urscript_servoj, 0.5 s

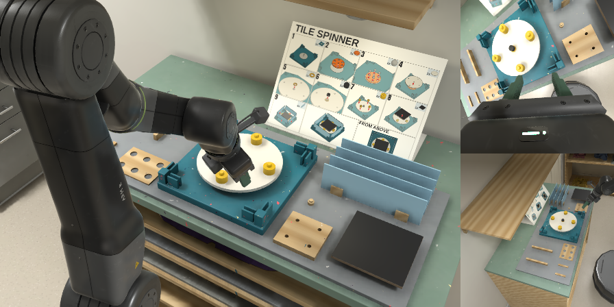R joints -12 9 119 -2 23 36, 442 11 188, 46 9 -88, -33 -91 -26, 60. Torso joints 494. Base. Camera -214 -396 888, 64 41 -65, 53 -85 -1
servoj([-0.2060, 0.1578, 2.0836, -0.0273, 0.4090, 0.6331])
rq_move(115)
set_torso([0.494])
set_base([0.000, 0.000, 0.0000])

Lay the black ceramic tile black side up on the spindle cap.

servoj([-0.1415, 0.2185, 2.1107, -0.0452, 0.2563, 0.7160])
set_base([0.000, 0.000, 0.0002])
